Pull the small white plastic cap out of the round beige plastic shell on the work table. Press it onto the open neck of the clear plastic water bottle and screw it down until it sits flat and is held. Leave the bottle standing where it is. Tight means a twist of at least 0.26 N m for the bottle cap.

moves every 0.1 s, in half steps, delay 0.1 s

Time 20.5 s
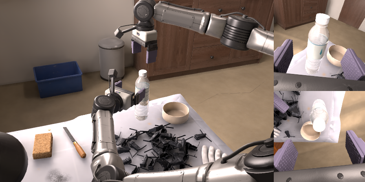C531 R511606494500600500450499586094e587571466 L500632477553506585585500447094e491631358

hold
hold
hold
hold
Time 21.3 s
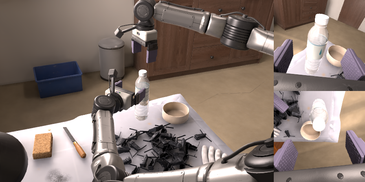C531 R511606494500600500450500586094e587571466 L500632477553506585585500447094e491631358

hold
hold
hold
hold
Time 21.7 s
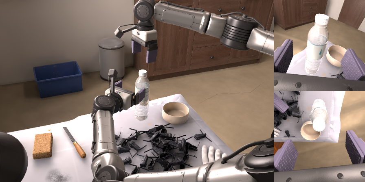C531 R511606494500600500450500586094e587571466 L500632477553506585585500447094e491631358

done
